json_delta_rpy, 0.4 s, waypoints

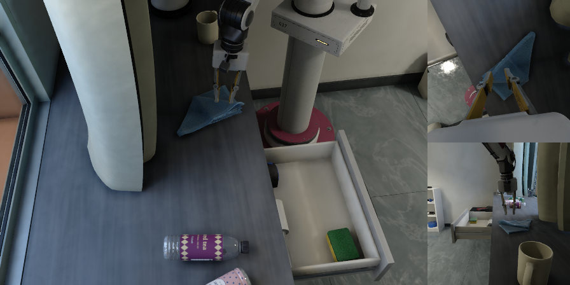R 658 55 232, 19 -2 -98, 59 -80 13, 32. Camera 1349 604 1179, -45 -39 -80, -62 78 -3

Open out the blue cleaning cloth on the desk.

{"arm": {"position": {"x": -32.3, "y": 19.1, "z": -1.1}, "rotation": {"roll": 0.2, "pitch": 3.1, "yaw": 0.0}}}
